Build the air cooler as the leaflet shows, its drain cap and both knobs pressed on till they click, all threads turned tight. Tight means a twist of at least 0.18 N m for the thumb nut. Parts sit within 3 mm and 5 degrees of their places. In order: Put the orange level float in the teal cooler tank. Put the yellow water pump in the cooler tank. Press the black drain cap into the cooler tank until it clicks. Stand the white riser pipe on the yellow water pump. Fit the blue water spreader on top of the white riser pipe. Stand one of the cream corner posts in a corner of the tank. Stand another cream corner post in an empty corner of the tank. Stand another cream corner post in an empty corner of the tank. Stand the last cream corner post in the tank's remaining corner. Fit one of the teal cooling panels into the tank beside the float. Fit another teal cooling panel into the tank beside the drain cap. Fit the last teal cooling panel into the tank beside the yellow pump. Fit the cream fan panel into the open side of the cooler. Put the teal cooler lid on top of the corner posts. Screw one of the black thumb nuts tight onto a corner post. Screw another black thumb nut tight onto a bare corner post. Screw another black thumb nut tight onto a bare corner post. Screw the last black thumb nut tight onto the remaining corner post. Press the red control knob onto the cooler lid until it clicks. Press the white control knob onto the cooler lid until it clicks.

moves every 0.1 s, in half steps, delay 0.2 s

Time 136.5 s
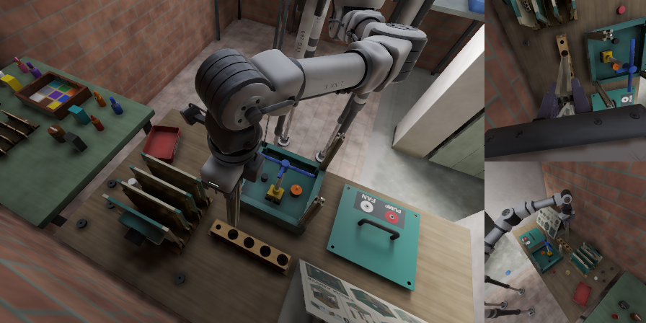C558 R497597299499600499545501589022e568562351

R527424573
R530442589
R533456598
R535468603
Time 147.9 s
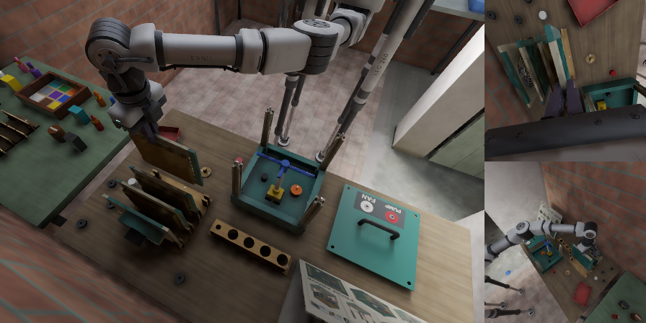C558 R449607338499600500546501589007e535566363

R574422495500526500500
R594442496500532500500
R604462495500536500500
R608476493499538499500
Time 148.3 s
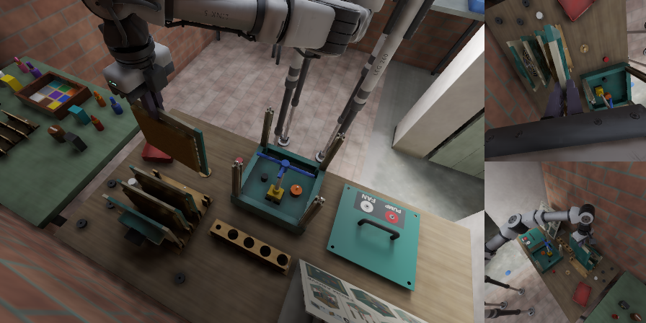C558 R460591338499600499558501581007e548557359

R611482494500538497500
R609484495501538499500
R609486495501538499500
R609486495501538499500
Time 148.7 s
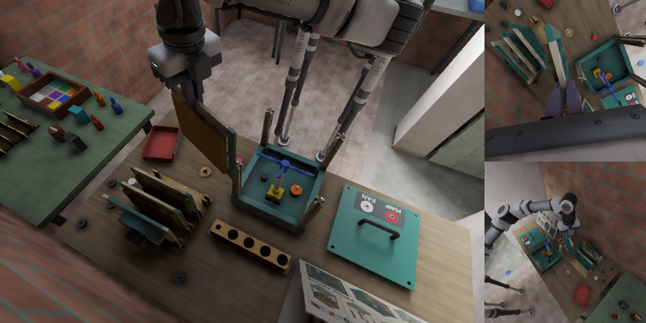C558 R483586337499600499578502563007e571555353

R611486494501538499500
R609484492500538500500
R608484493500538500500
R609484495501538499500
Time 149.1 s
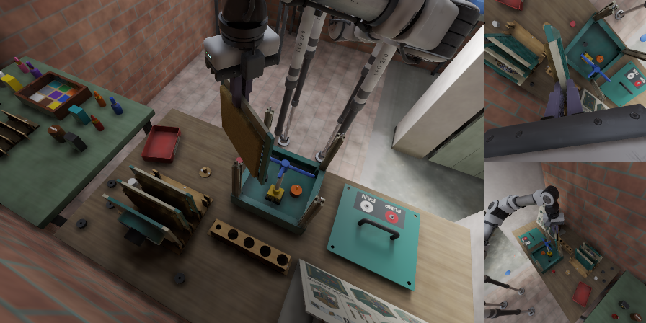C558 R505583336499600499592501539007e592556352

R609486495501538499500e598498524
R611484494500538500500e596494531
R609482495500538500500e595492538
R608484493500538500500e587494542
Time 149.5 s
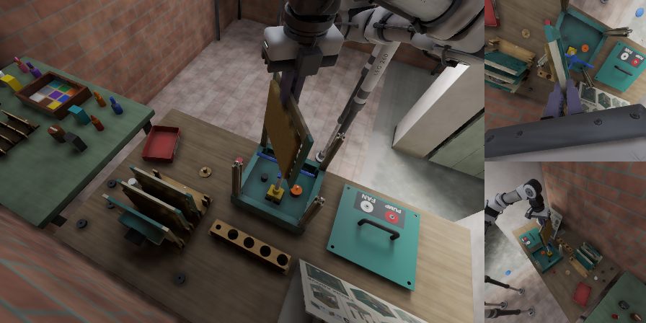C558 R528580335499600499599501513007e612556357

R605486493500538500500e584490548
R598498494500538500500e576496547
R584512497500538500500e566498545
R560536497501536499500e552506536
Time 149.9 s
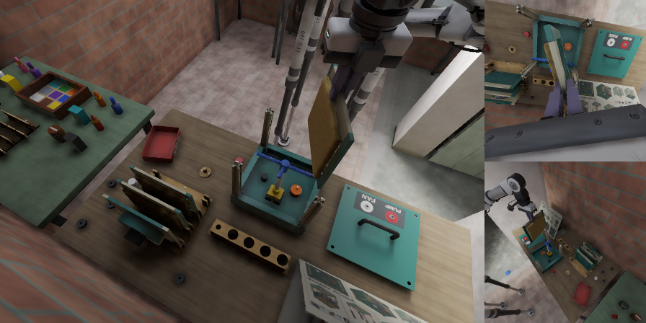C558 R550577334499600499599501485007e630555366

R537550496499534499500e537522517
R517550498499526499500e524532502
R506540500500518500500e513528496
R501524501
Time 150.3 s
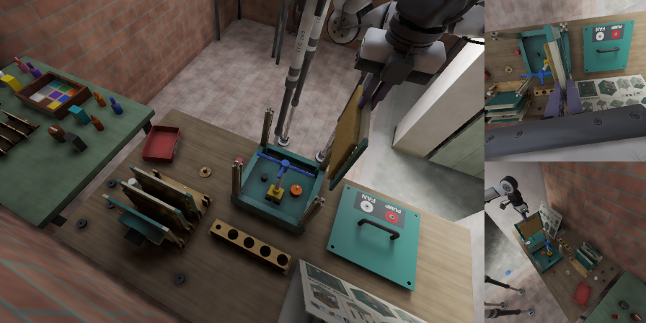C558 R562585333500600499592500460007e639559371

hold
R500498500500500500500
hold
R500498500
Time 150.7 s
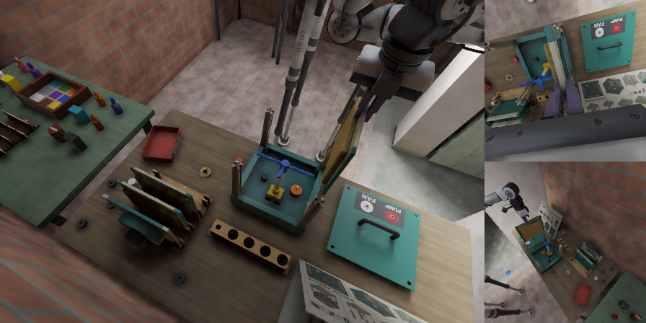C558 R562590333500600499590500455007e639561371

R500504500
R500508500
R500510500
R500510500
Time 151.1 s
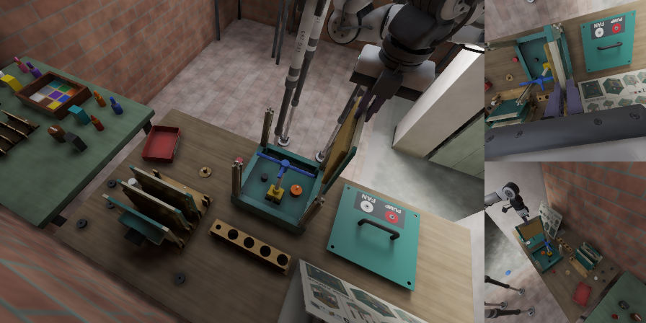C558 R562590333500600499589500455007e639562371

R500510500
R500510500
R500510500e504496504
R500510500e505490509
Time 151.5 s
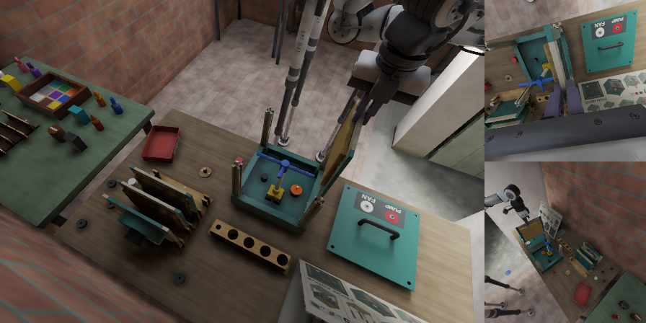C558 R562593333500600499590500455007e640563370

R500510500e505484512
R500510500e502482511
R500506500
hold
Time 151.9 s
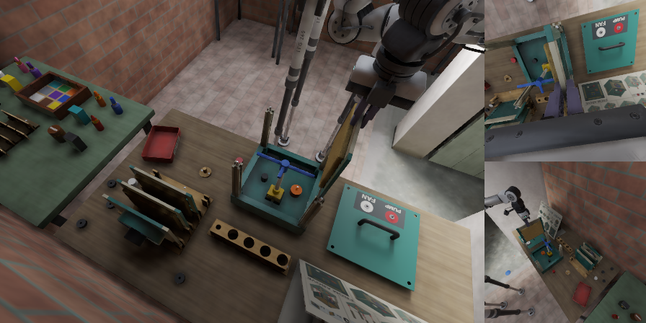C558 R562595333500600499590500455007e641560372

hold
R500516500
R500536500
R500562500
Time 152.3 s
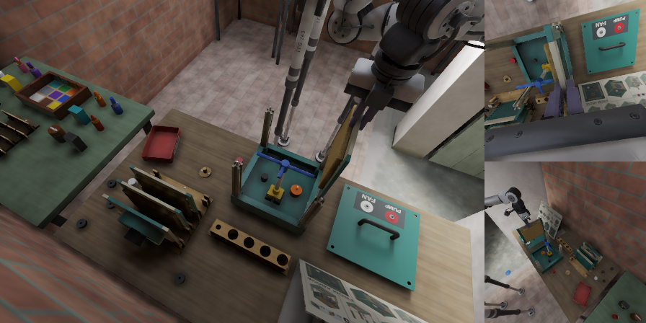C558 R562596333500600499589500455007e641560373

R500580500
R500594500
R500598500
R501596501e510542496
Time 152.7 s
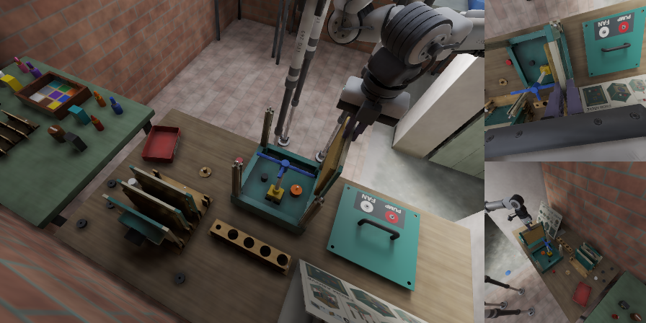C558 R562610333500600499590500455007e643568371

R501588501e509536498
R500570500
R499550501
R499534501
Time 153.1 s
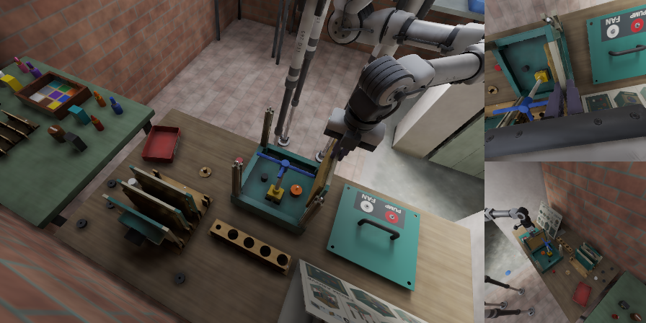C558 R562630333500600499589500455007e645577370

R500524500500500500515
R500512500
hold
hold
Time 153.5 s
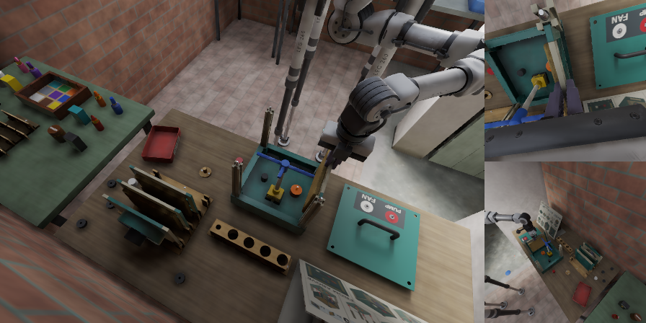C558 R562637333500600499590500455007e645579370

hold
hold
hold
hold
R500486500
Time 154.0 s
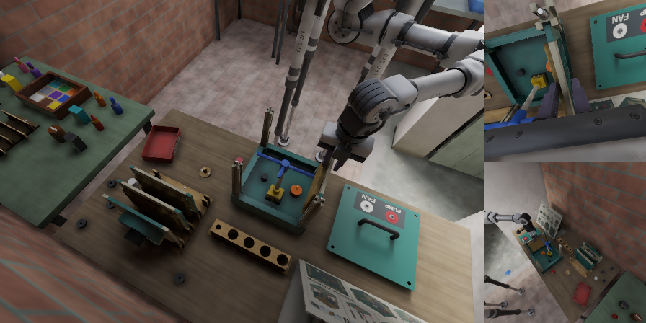C558 R562637333500600499590500455022e645579370

R500470500
R500452500
R500444500
R500450500
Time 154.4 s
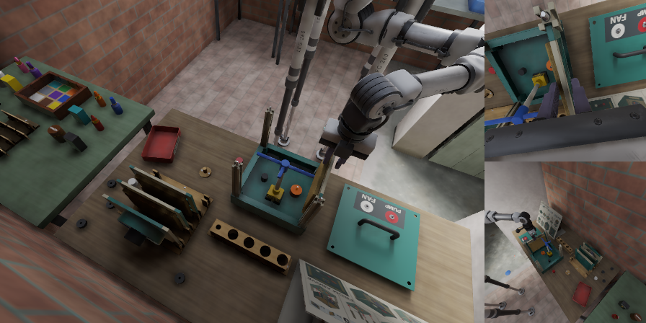C558 R562632333500600499589500455022e645577370

R500464500
R500480500
hold
hold
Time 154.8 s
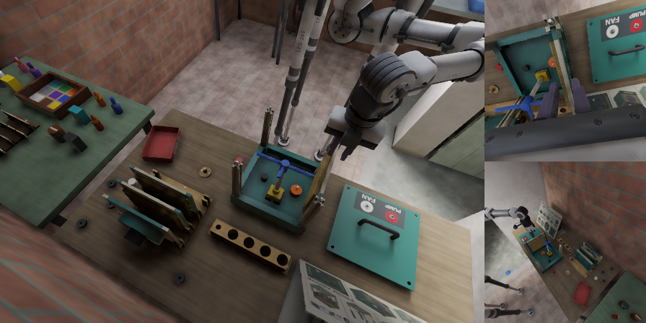C558 R562623333500600499590500455022e644573371

hold
B501498500
B504493500
B508485500
B513477501
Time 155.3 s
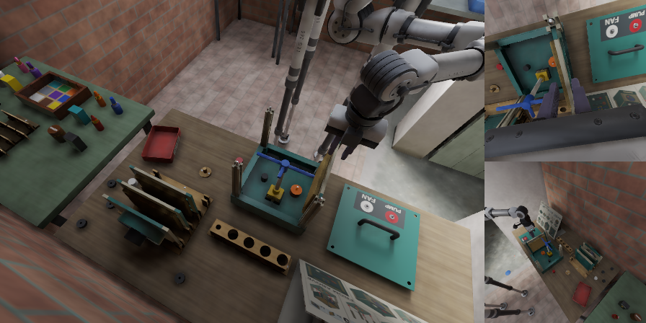C558 R561623333500600499590500455022e643573371

B517470501
B520464501
B521461501
B522460501
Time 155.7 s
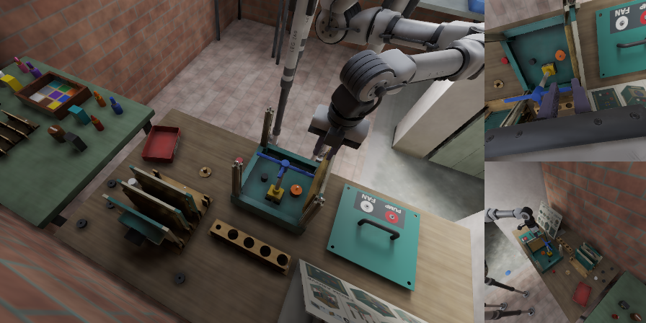C558 R548623332500600499590500456022e630573370

B522461501
B521463501
B518467501
B515472501
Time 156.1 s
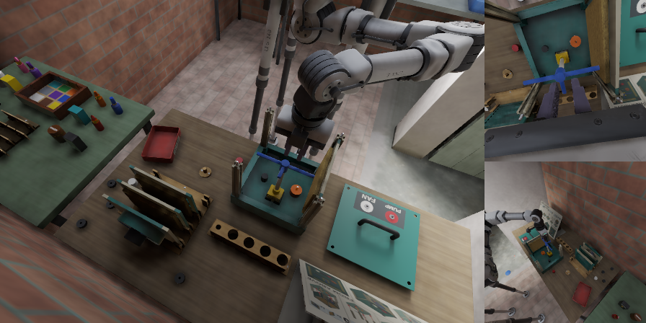C558 R529624331500600499590500456022e612573370

B512479501
B507487501
hold
hold
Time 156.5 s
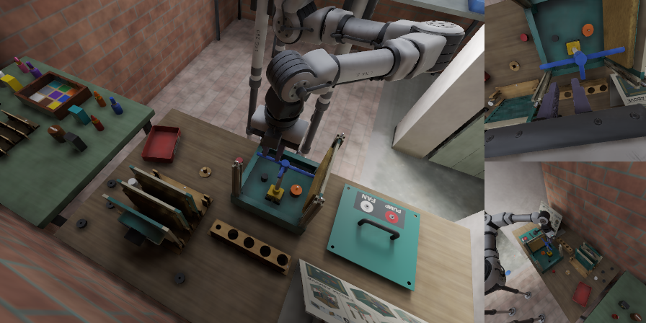C558 R519624331500600499590500456022e601573369

hold
hold
hold
hold
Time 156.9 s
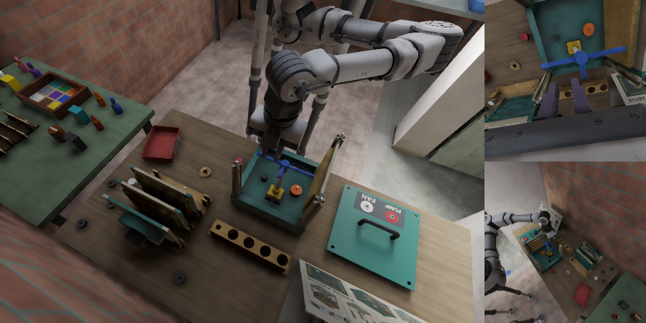C558 R519623331500600499590500456022e601573370

hold
R500482500500492500500
R494464500500484500500
R486448499500472500500
R470444497500464500506
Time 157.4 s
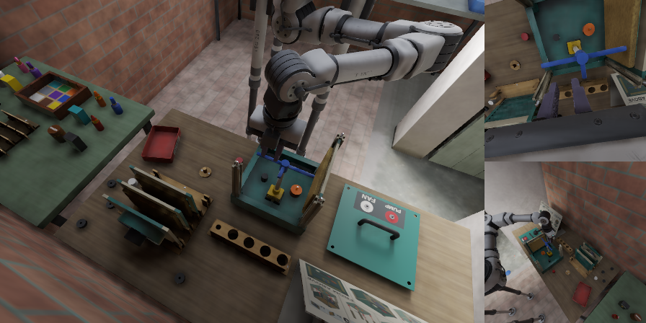C558 R519621331500600500591500460022e601571370

R446456498500458500500
R425474498500456500500
R408494495500456500500
R397506494500456500500
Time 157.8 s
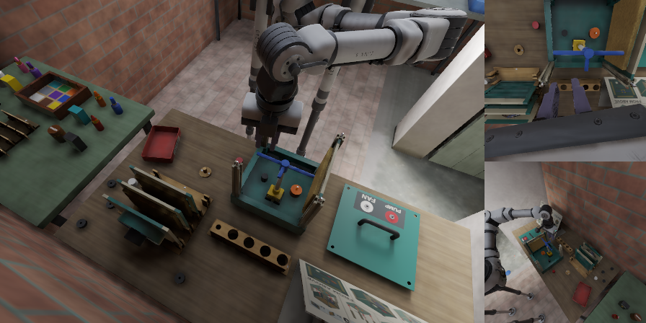C558 R511611330500600499599500485027e592562365

R393512495500456500500
R393512495499456501500e407510452
R393510495499456501500e407518455
R391512494500456500500
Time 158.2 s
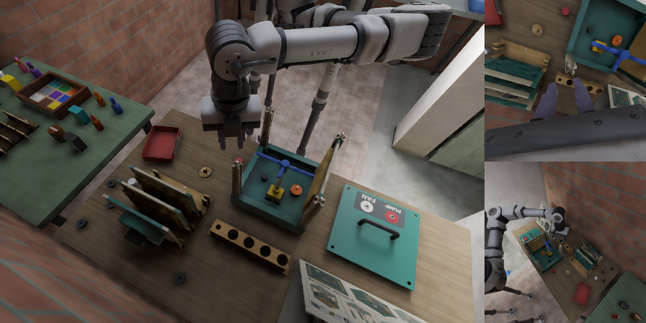C558 R489612329500600500599500517028e574560355

R391510494500456500500
R393512495499454501500
R397516497499454501500
R403520494499456501500
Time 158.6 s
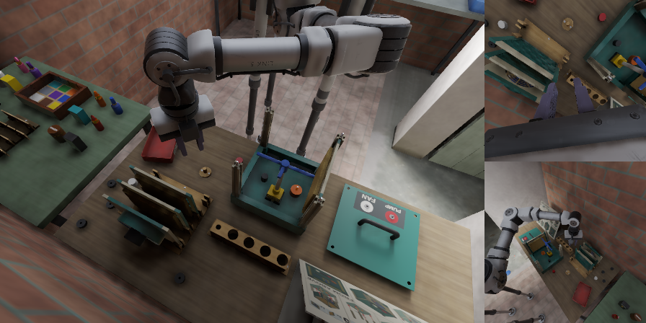C558 R464615328500600500586500551028e552561349

R417534495499456501500
R434548496499456501500
R455562498500458500500
R470568497500462500500
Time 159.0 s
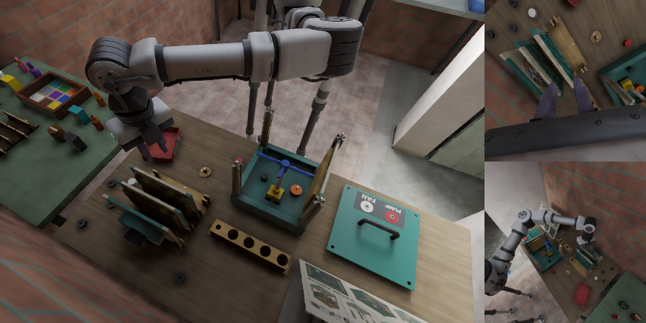C558 R448620327500600499568501573028e535563347

R486562499499470501500
R496546498499478501500
R500524500
hold
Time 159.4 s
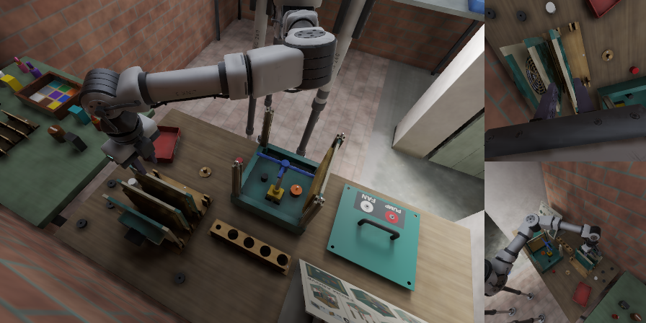C558 R442634326500600499546501589028e531568346

hold
R500500500500500500500
R500502500
R500516500
R500534500
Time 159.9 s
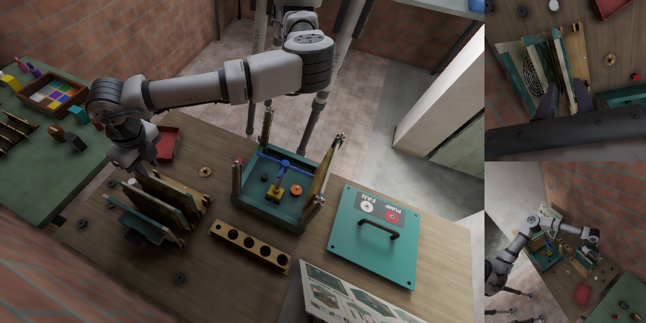C558 R442635326500600499545501589028e531569346

R500550500
R500556500
R500552500
R500540500
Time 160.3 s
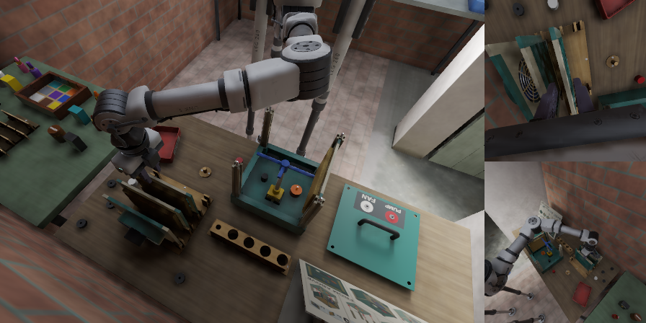C558 R442644326500600499545501589028e530573345

R501524501
R500510500500498500472
hold
hold
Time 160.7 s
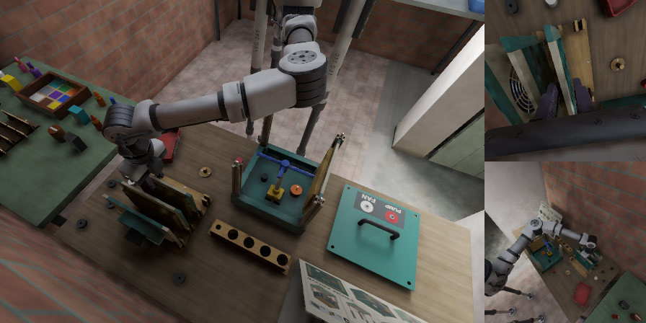C558 R442650326500600499545501589028e530576344

hold
hold
hold
hold
